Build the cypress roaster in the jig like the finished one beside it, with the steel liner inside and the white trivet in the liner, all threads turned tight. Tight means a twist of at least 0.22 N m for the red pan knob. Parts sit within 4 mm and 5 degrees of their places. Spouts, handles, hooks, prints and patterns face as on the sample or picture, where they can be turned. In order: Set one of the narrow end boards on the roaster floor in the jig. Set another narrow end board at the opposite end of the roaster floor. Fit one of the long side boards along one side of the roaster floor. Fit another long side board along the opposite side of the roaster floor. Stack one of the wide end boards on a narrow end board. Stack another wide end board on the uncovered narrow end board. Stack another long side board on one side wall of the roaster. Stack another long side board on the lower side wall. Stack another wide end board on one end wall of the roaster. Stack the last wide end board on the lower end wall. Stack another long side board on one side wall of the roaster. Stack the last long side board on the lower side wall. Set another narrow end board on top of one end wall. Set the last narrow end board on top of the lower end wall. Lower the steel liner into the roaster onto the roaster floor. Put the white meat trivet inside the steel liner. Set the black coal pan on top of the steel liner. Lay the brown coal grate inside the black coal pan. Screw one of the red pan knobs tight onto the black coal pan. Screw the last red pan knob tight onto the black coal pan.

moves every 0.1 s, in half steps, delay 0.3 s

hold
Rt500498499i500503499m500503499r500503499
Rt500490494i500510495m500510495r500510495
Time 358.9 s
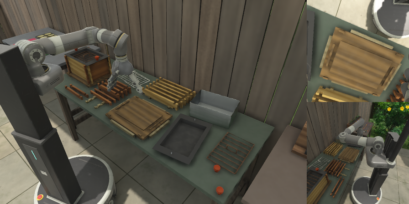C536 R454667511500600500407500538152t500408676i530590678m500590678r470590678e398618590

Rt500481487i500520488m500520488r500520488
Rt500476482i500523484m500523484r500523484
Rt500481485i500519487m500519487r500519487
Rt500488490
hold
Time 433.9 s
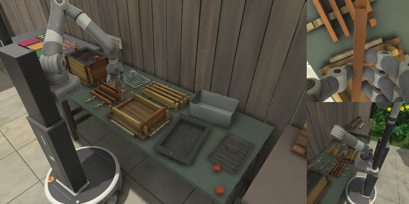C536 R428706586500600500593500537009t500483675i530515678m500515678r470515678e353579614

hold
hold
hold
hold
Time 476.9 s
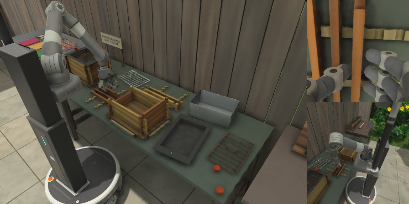C536 R400736620500600499567500574022t500476676i530521678m500521678r470522678e341588621

hold
Rt500504500i500495500m500495500r500494500
Rt500504500i500495500m500495500r500494500
Rt500499500i500495500m500495500r500499500
Rt500501500i500499500m500499500r500498499
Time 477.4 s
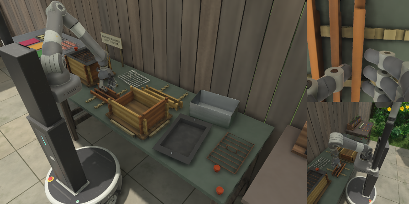C536 R400736620500600500567500574014t500479676i530517678m500517678r470516679e340588621

Rt500511496i500496498m500495498r500494497
Rt500522491i500491496m500491496r500488496
Rt500529486i500486494m500486494r500485494
Rr500485494
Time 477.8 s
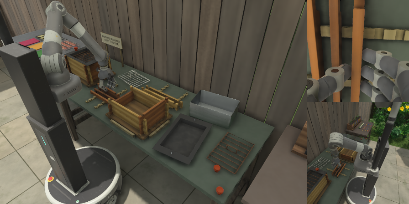C536 R400736621500600500567500574012t500479676i530514678m500514678r470515678e340588621

Ri500485494m500485494r500484494
hold
hold
R499482498
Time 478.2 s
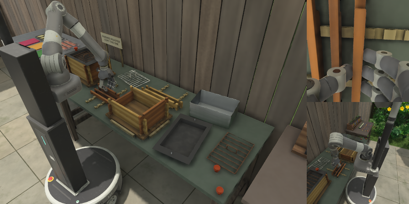C536 R400736621500600500567500574009t500482675i530514678m500514678r470514678e340588621

R499460498
R501440497500506500500e477462471
R504428496500514500500e470458463
R510416488500520500500e473452455
R518410478500526500500e476452452
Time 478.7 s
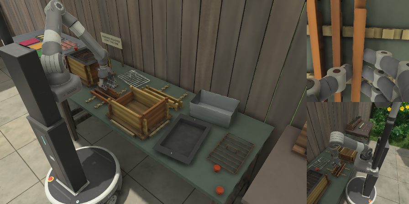C536 R400728620500600500568500573009t500482675i530514678m500514678r470514679e338582616

R526422467500540500500
R531440460500552500500
R540454451499560498500
R545464439499562498500e505506506
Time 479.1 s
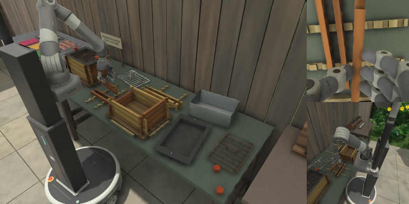C536 R402712617500600501580499560009t500482675i530514678m500514678r470514679e333572607

R553470431499564498500e515512517
R556472429499562498500e528514520
R559472426499560498500e537514520
R560472423499558498500
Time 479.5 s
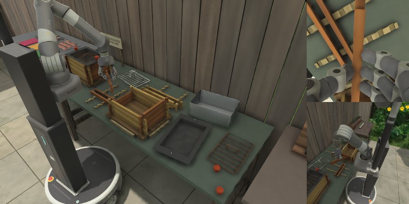C536 R413701603502600501599498513009t500482675i530514678m500514678r470514679e334572607

R560472423497558499500
R559476426497556499500
R552494434499554498500
R544512444499552498500
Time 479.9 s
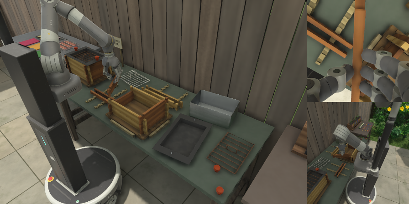C536 R424696588502600500596498473009t500482675i530514678m500514678r470514679e344574611

R528528466499536498500e548542529
R512534485499520498500
R502522495
R501506497
